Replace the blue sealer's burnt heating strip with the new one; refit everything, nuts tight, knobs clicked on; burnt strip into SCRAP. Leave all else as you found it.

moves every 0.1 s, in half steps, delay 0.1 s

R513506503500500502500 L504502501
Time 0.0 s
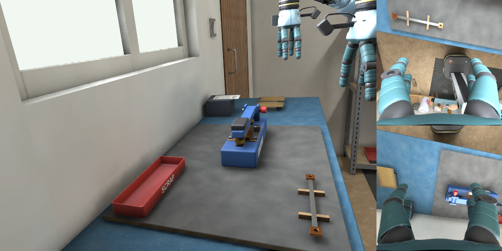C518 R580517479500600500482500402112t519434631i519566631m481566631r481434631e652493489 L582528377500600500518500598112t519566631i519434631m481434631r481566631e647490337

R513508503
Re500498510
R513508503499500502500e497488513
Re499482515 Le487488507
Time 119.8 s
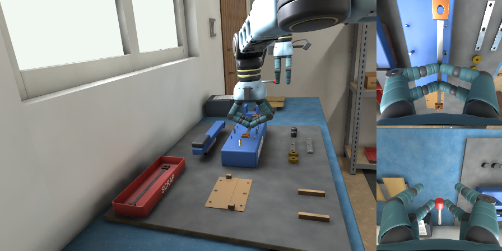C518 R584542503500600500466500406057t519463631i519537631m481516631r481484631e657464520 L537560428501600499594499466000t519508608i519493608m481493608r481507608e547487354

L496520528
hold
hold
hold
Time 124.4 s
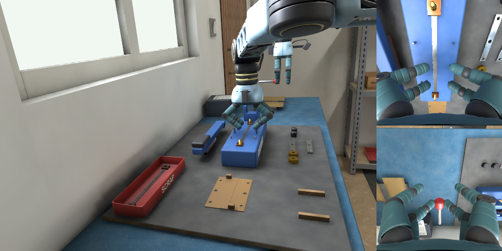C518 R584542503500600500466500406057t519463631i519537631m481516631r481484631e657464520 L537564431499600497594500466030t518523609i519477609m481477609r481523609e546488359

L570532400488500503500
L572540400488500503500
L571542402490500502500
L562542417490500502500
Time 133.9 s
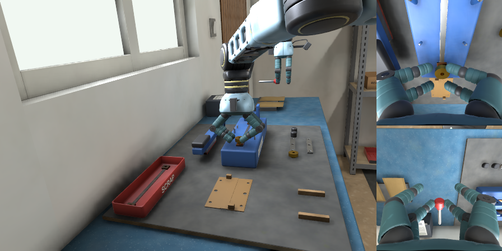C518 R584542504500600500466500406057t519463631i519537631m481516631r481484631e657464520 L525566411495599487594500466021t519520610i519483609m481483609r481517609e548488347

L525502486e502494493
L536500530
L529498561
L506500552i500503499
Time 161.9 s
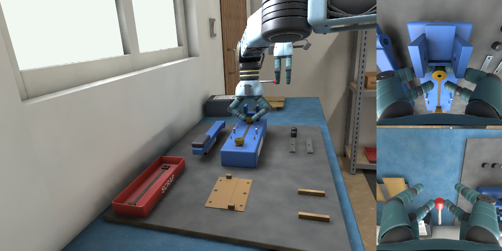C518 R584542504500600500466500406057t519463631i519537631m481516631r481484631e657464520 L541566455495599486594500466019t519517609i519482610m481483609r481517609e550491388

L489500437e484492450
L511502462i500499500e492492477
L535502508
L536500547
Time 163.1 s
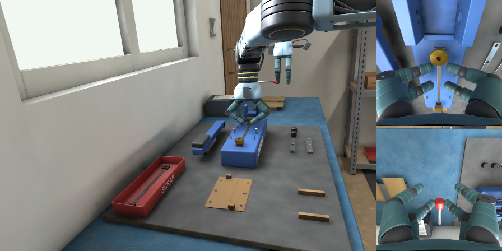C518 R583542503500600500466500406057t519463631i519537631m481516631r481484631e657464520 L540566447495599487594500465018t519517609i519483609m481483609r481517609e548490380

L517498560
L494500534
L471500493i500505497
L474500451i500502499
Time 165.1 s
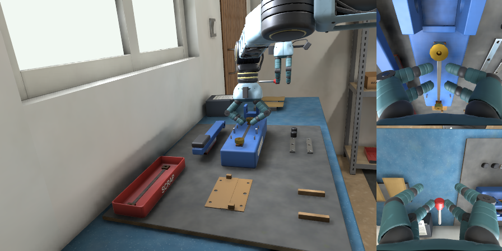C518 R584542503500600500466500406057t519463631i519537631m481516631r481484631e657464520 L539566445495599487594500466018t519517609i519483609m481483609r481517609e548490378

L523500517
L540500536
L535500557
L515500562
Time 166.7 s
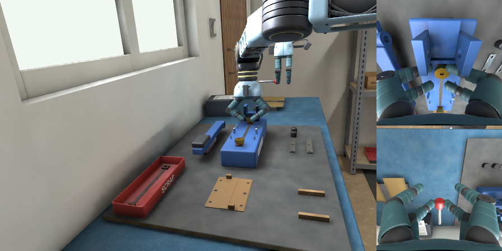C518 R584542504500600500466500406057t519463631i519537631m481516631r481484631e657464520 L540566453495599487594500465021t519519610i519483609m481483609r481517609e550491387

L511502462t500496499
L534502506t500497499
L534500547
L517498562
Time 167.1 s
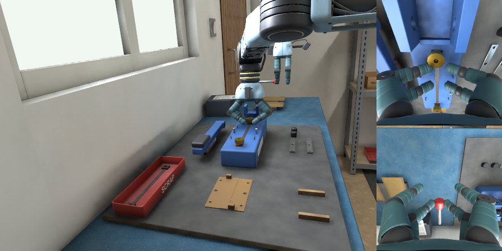C518 R583542503500600500466500406057t519463631i519537631m481516631r481484631e657464520 L541566448495599487594501466020t519517609i519481610m481483609r481517609e548490381

L494500534t500501500
L471498493i500505497
L472500451i500502499
L489500437t500499500
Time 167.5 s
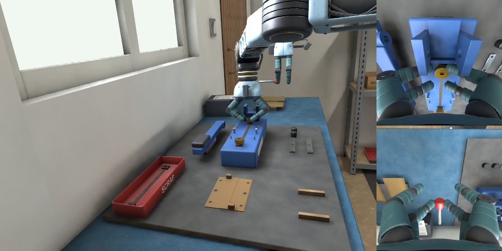C518 R584542504500600500466500406057t519463631i519537631m481516631r481484631e657464520 L540566453495599487594500465021t519520610i519483609m481483609r481517609e550491387

L512502464
L535502508t500496499i500499500
L536500547t500499500
L517498560
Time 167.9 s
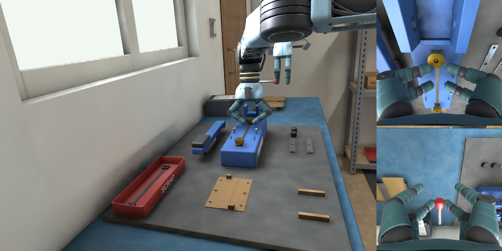C518 R583542503500600500466500406057t519463631i519537631m481516631r481484631e657464520 L541566448495599487594501466020t519517609i519481610m481483609r481517609e548490381

L494500534i500505498
L471498493i500506498
L472500451i500502499
L489500437
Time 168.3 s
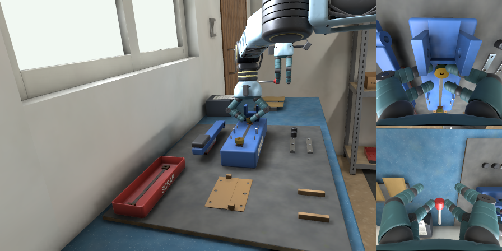C518 R584542504500600500466500406057t519463631i519537631m481516631r481484631e657464520 L540566453495599487594500465020t519519610i519483609m481483609r481517609e550491387

L512502464t500496498e492496477
L535502508t500497498e506496515
L534500547t500499499
L517498560
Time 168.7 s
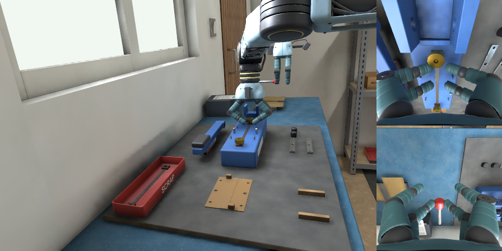C518 R583542503500600500466500406057t519463631i519537631m481516631r481484631e657464520 L541567448495599487594500466020t519517609i519481610m481483609r481517609e548490381

L494498534
L471498493i500505498
L472500451t500500501i500502500
L489500437
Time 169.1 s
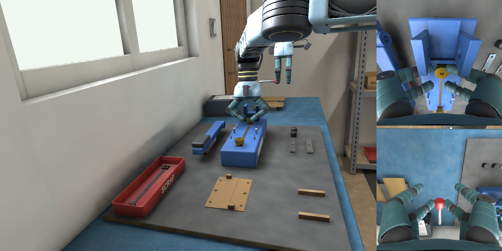C518 R584542504500600500466500406057t519463631i519537631m481516631r481484631e658465520 L540566453495599487594500465020t519519610i519483609m481483609r481517609e550491387

L512502464
L535502508t500497498
L534500547t500499499i500499500
L517500560
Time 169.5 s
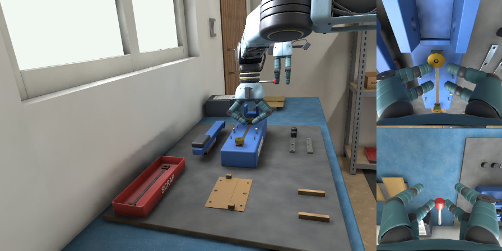C518 R583542503500600500466500406057t519463631i519537631m481516631r481484631e657465520 L541566448495599487594501466020t519517609i519481610m481483609r481517609e548490381

L494500534t500501500i500505497
L471498493
L472500451i500502499
L489500437
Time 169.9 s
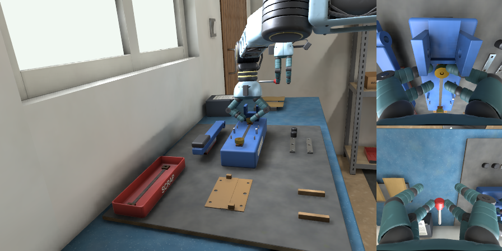C518 R584542504500600500466500406057t519463631i519537631m481516631r481484631e658465520 L540566453495599487594500465021t519520610i519483609m481483609r481517609e550491387

L511502462t500495498
L535502508t500496499
L534500547t500499500
L517498562
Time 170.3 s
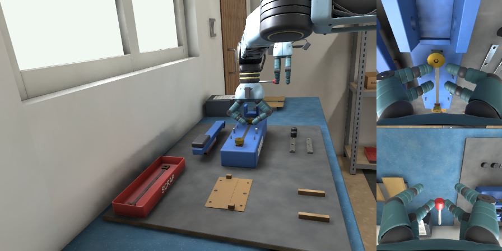C518 R583542503500600500466500406057t519463631i519537631m481516631r481484631e657465520 L541567448495599487594500466020t519517609i519481610m481483609r481517609e548490381

L494498536
L473498492i500505498
L474500451i500501499
L486500433
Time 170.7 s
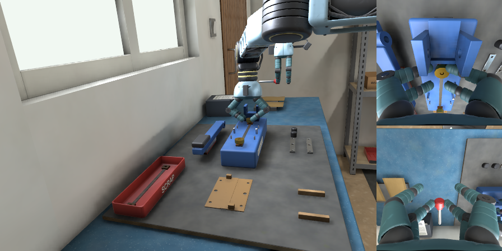C518 R584542504500600500466500406057t519463631i519537631m481516631r481484631e658465520 L540566453495599487594500465020t519519610i519483609m481483609r481517609e550491387

L491502445
L499502471t500497499i500500501
hold
hold
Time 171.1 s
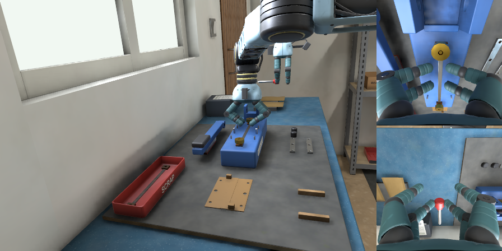C518 R583542503500600500466500406057t519463631i519537631m481516631r481484631e657465520 L538567445495599487594500466018t519517609i519483609m481483609r481517609e548490379

hold
hold
hold
Re483494498 L509500510500486500500t500506500i500494499m500494500r500506500e505500519
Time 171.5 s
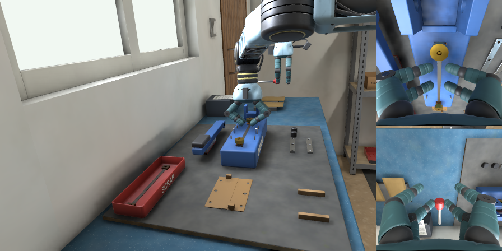C518 R584542503500600500466500406057t519463631i519537631m481516631r481484631e657465520 L538566445495599487594500466018t519517609i519483610m481483609r481517609e548490379

L517500520500472500500
L522502530500460500500i500495500
L524504529500460500500i500498500m500498500
L517502520500472500500
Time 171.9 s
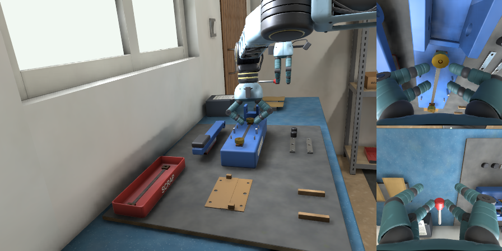C518 R584542503500600500466500406057t519463631i519537631m481516631r481484631e657463520 L541567449497599486598500482029t519522609i519478609m481478609r481522609e548490382

hold
L505500503
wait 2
Lt500494500i500506500m500506500r500494500
Li500505500
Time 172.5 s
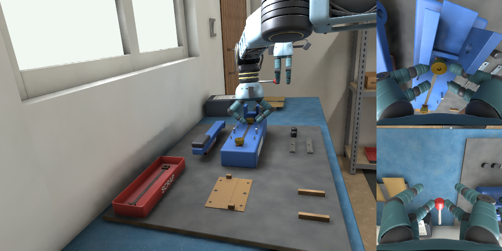C518 R584542503500600500466500406057t519463631i519537631m481516631r481484631e657463520 L542567451499599486600500490029t519523609i519477609m481477609r481523609e549491385

Lt500496498i500506497m500507497r500494497
Lt500493494i500513491m500512491r500488492
Lt500488490i500519485m500517486r500484487
Lm500514489r500486489
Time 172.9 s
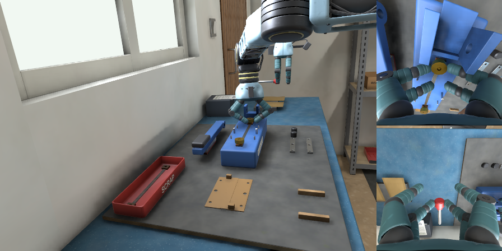C518 R584542503500600500466500406057t519463631i519537631m481516631r481484631e657463520 L542567451499599486600500490019t519518608i519482608m481488604r481512604e549491385

L504498499500502502500t500487492i500519486m500509495r500491495
L502498500500514502500t500487492m500505499r500494498
L498498500500528500500
L496498501500538500500
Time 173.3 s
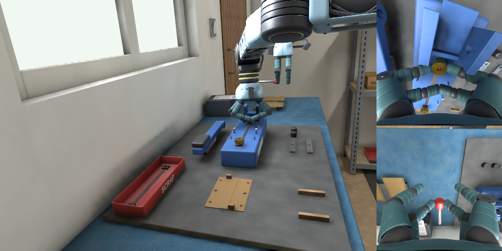C518 R584542503500600500466500406057t519463631i519537631m481516631r481484631e657463520 L542567451498599486599500488018t519517607i519483608m481495601r481506601e549491385

L497498503500542500500
L497498503500544500500m500506495r500494495
L496498501500544500500
L496498501500544500500
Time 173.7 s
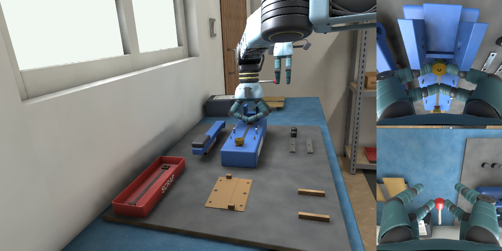C518 R584542504500600500466500406057t519463631i519537631m481516631r481484631e657463520 L541567451495599487594500465018t519517608i519483608m481495602r481506603e549491385

L496498501500542500500t500488493i500518487m500504497r500496497
L499498502500530500500
Lt500488492i500519485m500506496r500494495
hold
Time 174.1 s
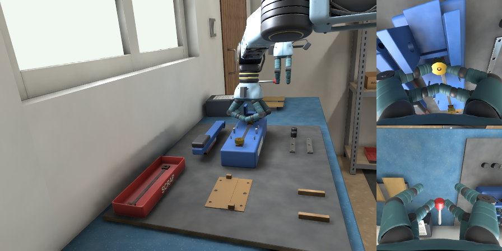C518 R584542503500600500466500406057t519463631i519537631m481516631r481484631e657463520 L539567452492599488583500444018t519517608i519483608m481495602r481506603e549491384

Li500519484
hold
Lt500490494i500515488m500504496r500496496
Lt500497498i500506497m500501499r500498499
Lt500501500i500499500m500499500r500501500
Lt500503500i500497500m500497500r500503500
Lt500505500i500495500m500496500r500505500
Lt500506501i500494500m500487503r500512503
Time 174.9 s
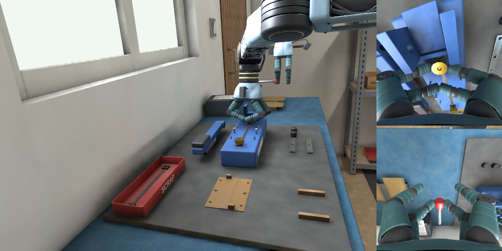C518 R584542503500600500466500406057t519463631i519537631m481516631r481484631e657463520 L539567452492599489582500442022t519519608i519481609m481493603r481507603e549490384

Lt500505501m500487505r500512505
Lt500501501i500499500m500489505r500510505
Lt500499500m500493503r500507503
L504496499m500496502
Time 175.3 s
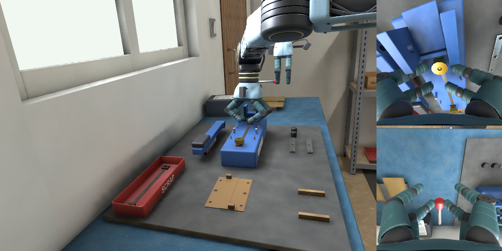C518 R584542503500600500466500406057t519463631i519537631m481516631r481484631e657463520 L539567452492599489581500442033t519525609i519476609m481481607r481519607e549490384

L503488497500498500500
L498478482502486500500
L491474463502474501500
L485480446502462501500
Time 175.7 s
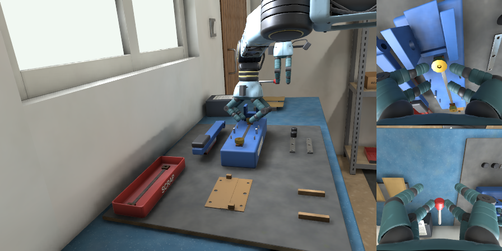C518 R584542503500600500466500406057t519463631i519537631m481516631r481484631e657463520 L539565451492599489583500444030t519523609i519477609m481478609r481523608e549490383

L483488438502456501500
L480496435502454501500
L480500435504452501500
L482500434504452501500
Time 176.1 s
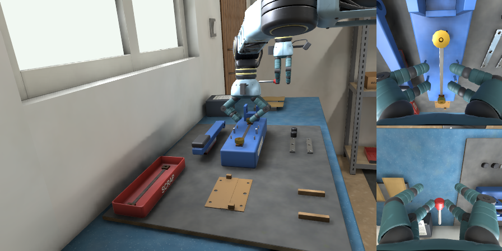C518 R584542503500600500466500406057t519463631i519537631m481516631r481484631e657463520 L536562441494599489594502466030t519523609i519477609m481477609r481523608e547488373

L481500432504452501500e497498445
L481500432502454501500
L480500435502454501500
L480500435502454501500
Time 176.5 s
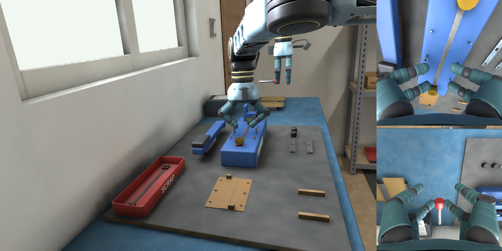C518 R584542503500600500466500406057t519463631i519537631m481516631r481484631e657464520 L532563429496599491600503494030t519523609i519477609m481477609r481523608e546487361

L480500435502452501500
L482500434502452501500
L482500434504452501500
L482500434504454501500
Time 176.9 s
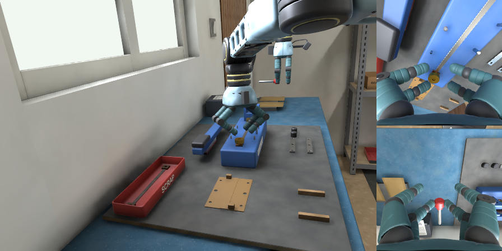C518 R584542503500600500466500406057t519463631i519537631m481516631r481484631e657464520 L528563418498600492597504523030t519523609i519477609m481477609r481523608e547487350

L480500435504454501500
L480500435502454501500
L480500435502452501500
L482500434502454501500
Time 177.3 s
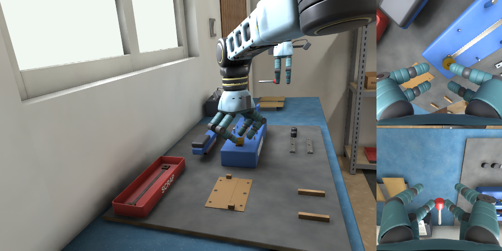C518 R584542503500600500466500406057t519463631i519537631m481516631r481484631e657464520 L524563407499600495587503549030t519523609i519477609m481477609r481523608e551489339

L482498434502454501500
L482498434502454501500
L480500435502452501500
L480500435504452501500
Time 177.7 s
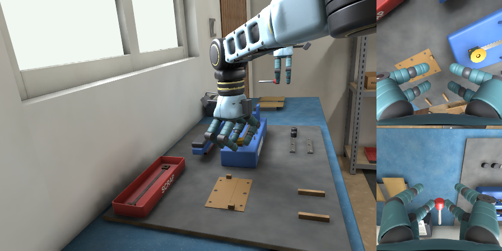C518 R584542503500600500466500406057t519463631i519537631m481516631r481484631e657464520 L521563395500600497570502572030t519523609i519477609m481477609r481523608e555490330

L482500434504452501500
L482500434504454501500
L483500440502456501500
L490500457500470502500
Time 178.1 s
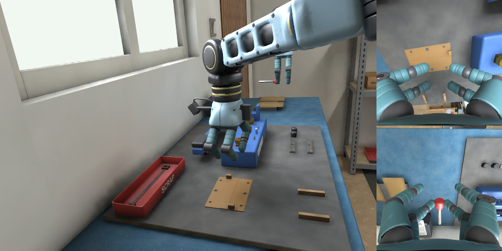C518 R584542503500600500466500406057t519463631i519537631m481516631r481484631e657464520 L517563384500600500546500589030t519523609i519477609m481477609r481523608e560491321

hold
hold
hold
L504498501500500500500
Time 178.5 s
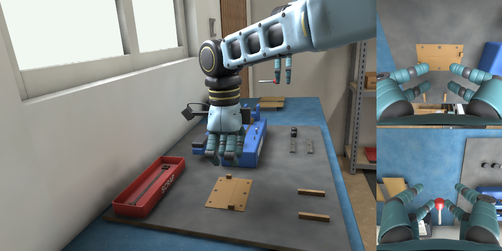C518 R584542503500600500466500406057t519463631i519537631m481516631r481484631e657464520 L515563378500600500534500594030t519523609i519477609m481477609r481523608e563492318

Lt500500501m500499501r500501501
Lt500509508i500491508m500491508r500509509
Lt500528516i500467517m500467517r500533517
Lt500548513i500443510m500442510r500557510
L502500500t500558497i500440497m500440497r500560497
Lt500542490i500459490m500459490r500541490
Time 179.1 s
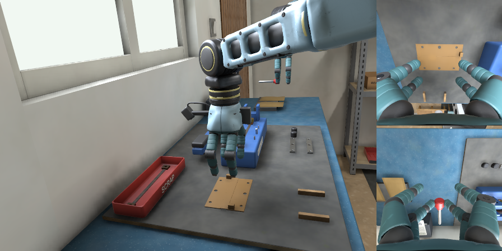C518 R584542503500600500466500406057t519463631i519537631m481516631r481484631e657464520 L515563378500600500534500594085t519550625i519449625m481450625r481550625e563492318

Li500477488m500478488r500523488
Lt500508493i500491493r500509493
Lt500503497
L504500501t500495503i500506504m500507504r500493505
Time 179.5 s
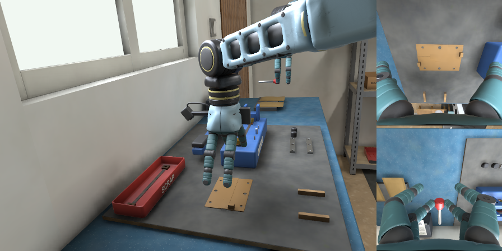C518 R584542503500600500466500406057t519463631i519537631m481516631r481484631e657464520 L515563378500600500534500594112t519592615i519407614m481410616r481593614e563492318

L504508501t500487509i500513509m500513509r500487509
L504516501t500487508i500513508m500513508r500487508
L504522499t500488507i500512507m500512507r500488507
L504524499t500491505i500510506r500491505e487498514
